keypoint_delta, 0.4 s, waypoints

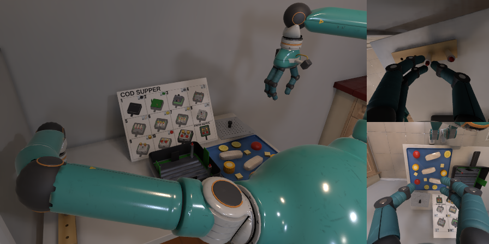R 322 353 777, 0 100 0, -88 0 -47, 50, tips 0 -34 146, 12 33 147, -12 33 147. L -373 634 564, -3 99 -13, -12 12 99, 7, tips 0 14 145, 12 -14 147, -12 -7 147. Base. Camera 712, 0 52 86, 100 0 0

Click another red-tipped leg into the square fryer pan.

R500500500504500502496500498t500500500i500500500m500500500 L500494501501499492499501506t500471483i500525488m500521487
